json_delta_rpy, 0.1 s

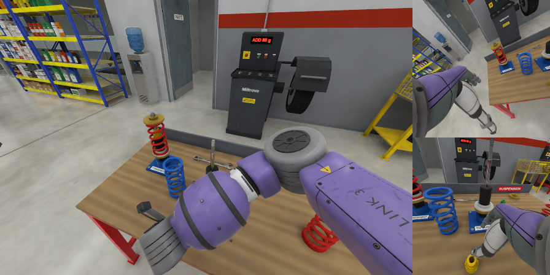R 434 72 121, 35 31 -88, 67 -74 1, 35, tips 15 12 124, 15 81 125, 6 44 74, -10 40 66. L 348 425 425, 0 0 -100, -100 0 0, 96, tips 15 12 123, 21 -106 124, 4 -106 125, -13 -107 122. Base. Head 0 36. Camera 176 0 604, 81 0 -58, 0 -100 0

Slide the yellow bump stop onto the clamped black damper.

{"right": {"position": {"x": -4.1, "y": 7.5, "z": -8.3}, "rotation": {"roll": -0.8, "pitch": 0.9, "yaw": 1.2}, "grip": 0.37}}
